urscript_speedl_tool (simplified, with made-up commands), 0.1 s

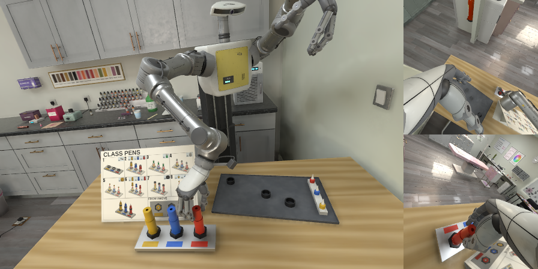R -76 480 490, 0 100 0, -81 0 -58, 30, tips 15 27 135, 26 74 136, 7 73 135, -11 44 70. L 251 6 603, -67 73 13, -52 -59 62, 104, tips 9 10 133, 25 -112 135, 6 -113 135, -11 -113 131. Base. Camera 593, -5 40 91, 99 12 0

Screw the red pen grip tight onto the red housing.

right: speedl(in_tool([0.000, 0.000, 0.000, 0.00, 0.03, -1.73]), a=5)
right: rq_move(181)
right: set_thumb([0.000, 0.000, 0.000])
right: set_index([0.000, 0.000, 0.000])
right: set_middle([0.000, 0.000, 0.000])
right: set_ring([0.000, 0.000, 0.000])
left: speedl(in_tool([-0.003, -0.003, 0.003, 0.00, 0.00, 0.00]), a=5)
left: rq_move(0)
left: set_thumb([0.000, 0.000, 0.000])
left: set_index([0.000, 0.000, 0.000])
left: set_middle([0.000, 0.000, 0.000])
left: set_ring([0.000, 0.000, 0.000])
set_base([0.000, 0.000, 0.00])
